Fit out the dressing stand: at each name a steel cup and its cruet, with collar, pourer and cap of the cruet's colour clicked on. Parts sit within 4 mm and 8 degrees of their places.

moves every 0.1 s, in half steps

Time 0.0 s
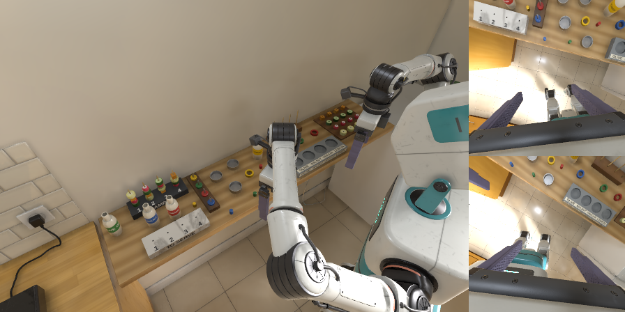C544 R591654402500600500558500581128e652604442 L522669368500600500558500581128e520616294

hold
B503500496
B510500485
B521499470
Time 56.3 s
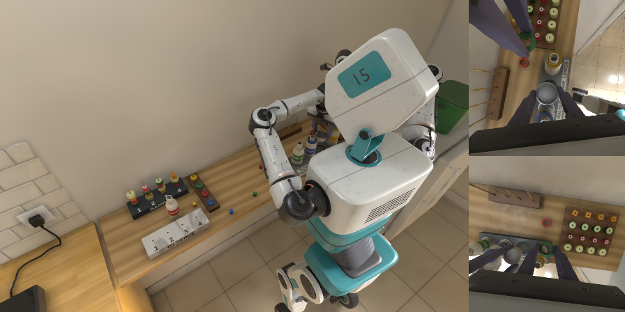C544 R604693509500600500585500553039e672631475 L592707483517597519575500434056e516640429

L516586503
L510564500500502500500
L506542499500502500500
L503520500
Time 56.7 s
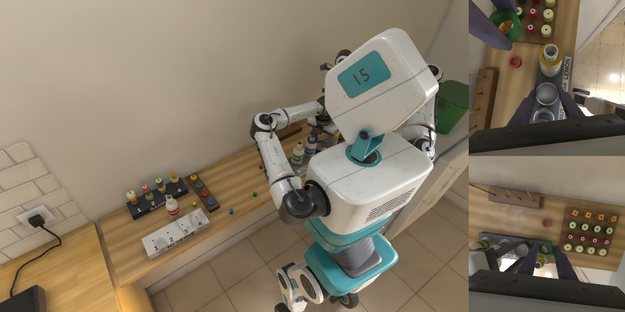C544 R605693509500600500585500553039e672631475 L594720483518597519573500432056e517648432

hold
hold
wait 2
L500504500
L500510500
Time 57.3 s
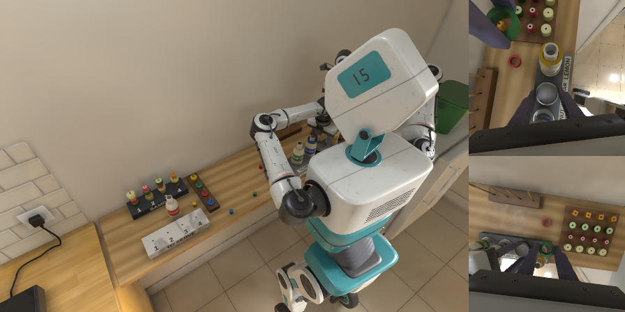C544 R604693509500600500585500553039e672631475 L594721483518597519574500432056e517648432

L502518501
L502522501
L500520500
L498516499
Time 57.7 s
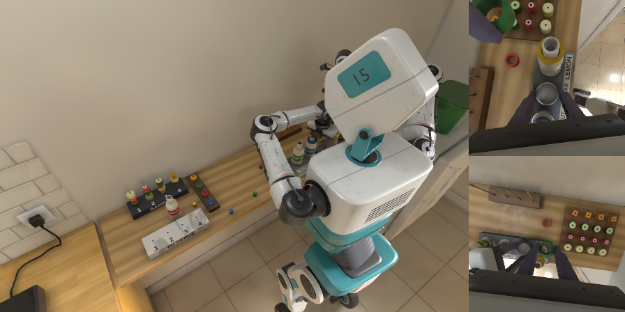C544 R604693509500600500585500553039e672631475 L594725483518597519574500432056e518650432

L498510499
hold
hold
L500502500500500500512
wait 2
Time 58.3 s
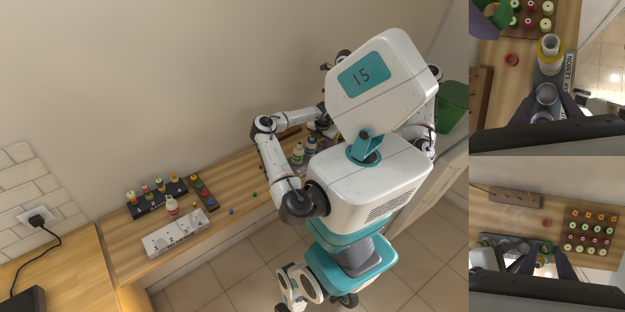C544 R604693509500600500585500553039e672631475 L594726483517597519574500432060e517651432

hold
hold
hold
L500488500
L497464497
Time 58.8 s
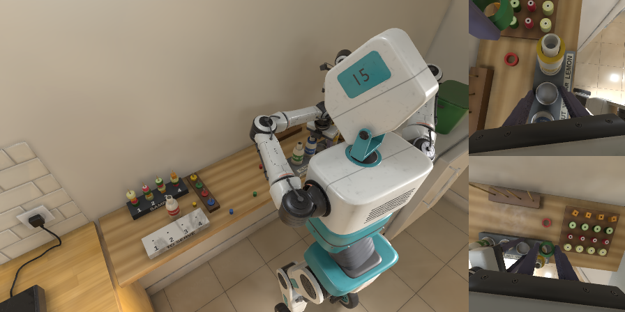C544 R604693509500600500585500553039e672631475 L594725483518597519573500432068e517650432

L484438492500494500500e485458487
L466418485500488500500
L454408477500486500500
L448410475500484500500
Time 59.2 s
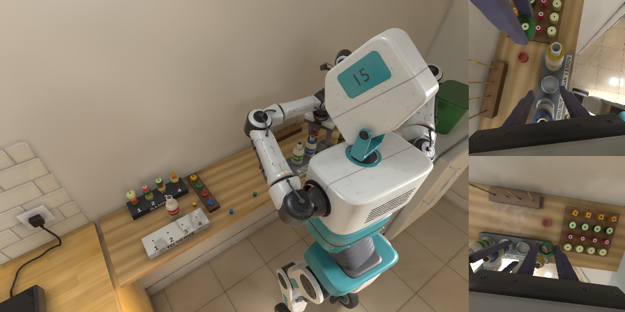C544 R605693509500600500585500553039e672631475 L587708480516596521578500438068e511640428

R492500491 L439420470502480501500
R476500475 L424438463502474501500
R458498457e479482501 L411460457500470500500
R443498440e469478500 L402480453500468500500
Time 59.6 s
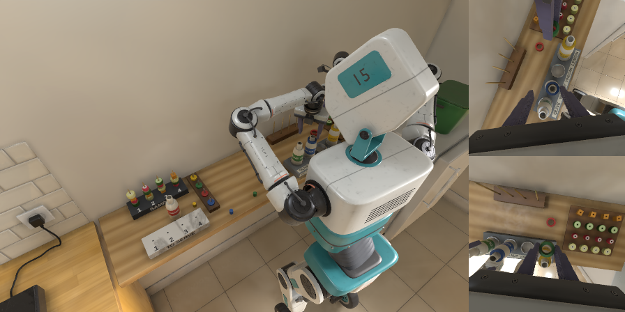C544 R599693504500600500585500553039e669629475 L571694472512596525589501454068e497631418

R435498431e460478501 L397492452502468501500
R431498427e455478501 L399496453502468501500
R430498424e449478502 L400498451500466503500
R432498426e444478498 L399500450500466503500
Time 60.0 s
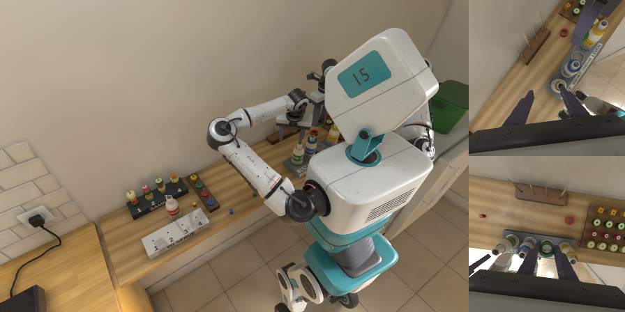C544 R584693488501600501585499553039e658624476 L548692461504596529598502478068e481630402

R432498426e441478496 L397502452502468501500
R429500426e435480493 L399502453500468500500
R434500430e437482492 L400502451500466500500
R442500439e442486491 L399502450502466501500
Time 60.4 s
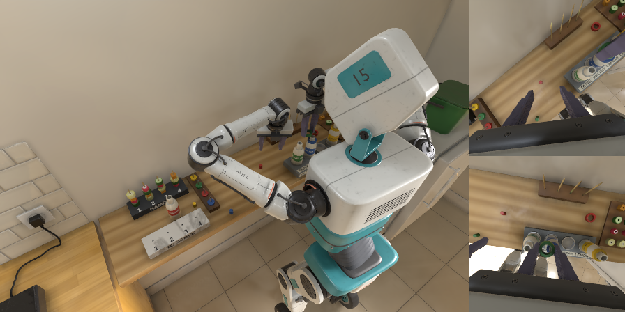C544 R569692471501600501585499553039e644619474 L525692450497595531600502504068e468633383

R454500452e454490490 L399500450500468503500
R467502465 L400500451500468503500
R481500479 L400500451502466501500
R494500492499500502500 L400500448502466501500e486532413
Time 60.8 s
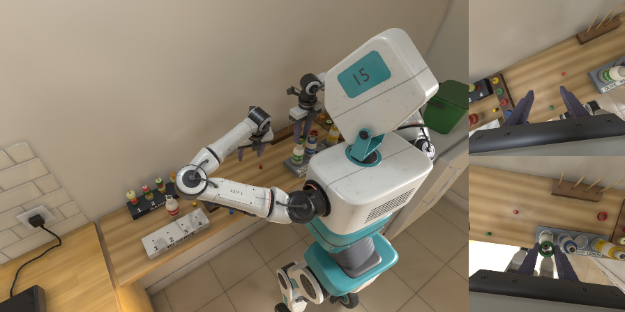C544 R561692463500600500585499553039e635618472 L502692439489595531596502529068e462640362

L400500448500466503500e490532414
L399500450500468503500
L399500450502468501500
L399502450502466501500
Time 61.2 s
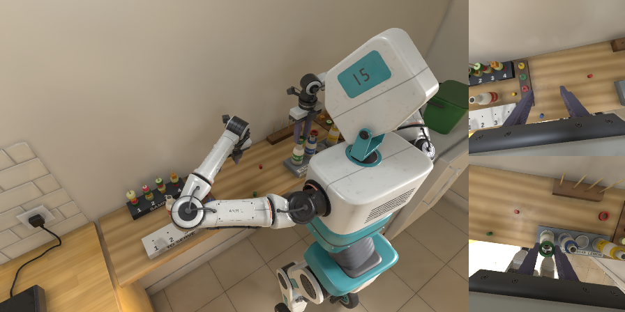C544 R561693463500600500585500553039e636618473 L480693428481594528585502552068e460650344

L399500450500466503500
L400500448500466503500
L400500448503466503500
L399500450503468503500
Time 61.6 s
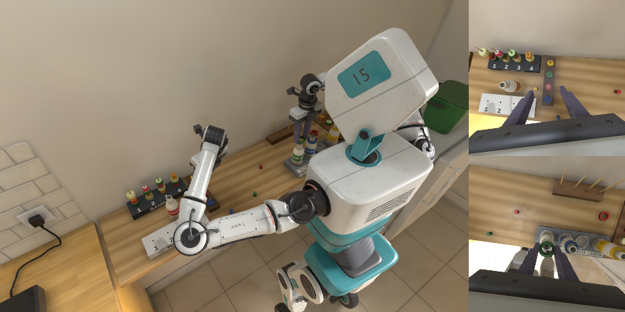C544 R561693463500600500585500553039e636618473 L457693416474594524569501573068e463658332

L399500450502468501500
L400498448502466501500
L406502451500468503500
L416510457500472503500
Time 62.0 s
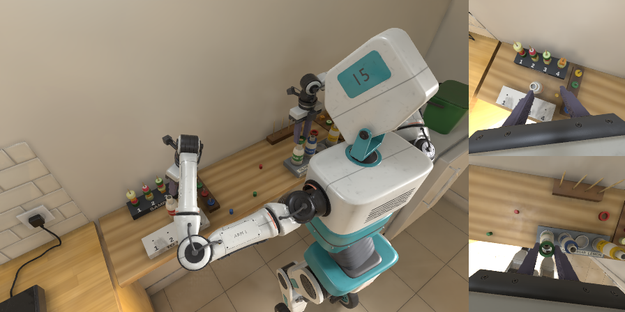C544 R561693463500600500585500553039e636618473 L435693404468593517549500587068e465663325

L436518468502478504500
L464524484500488503500
L485522493
L496512499500498500500
